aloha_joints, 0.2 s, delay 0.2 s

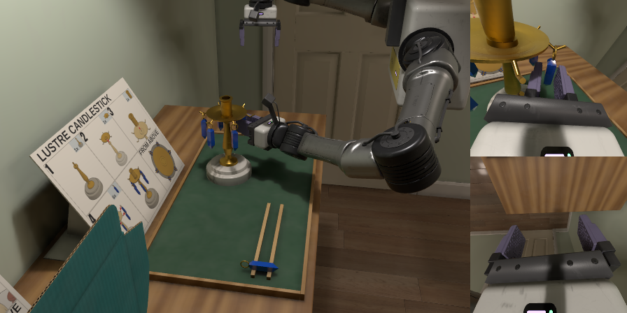R joints 100 17 -79 94 -80 101 -20, 494 -3 287, 2 3 -100, 99 15 3, 94. L joints 53 78 -81 127 -58 -28 -52, 491 281 145, 87 -50 0, -50 -87 0, 24. Torso joints 383. Base. Camera 286 1350 676, 18 -84 -50, -98 -20 -3
[0.931, 1.358, -1.422, 2.222, -1.016, -0.489, -0.903, 0.25, 1.749, 0.294, -1.385, 1.640, -1.397, 1.755, -0.344, 1.00, 0.383, 0.000, 0.000, 0.000]

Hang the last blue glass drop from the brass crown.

[0.893, 1.435, -1.417, 2.271, -1.100, -0.475, -0.826, 0.25, 1.749, 0.295, -1.385, 1.639, -1.397, 1.756, -0.345, 1.00, 0.384, 0.000, 0.000, 0.000]
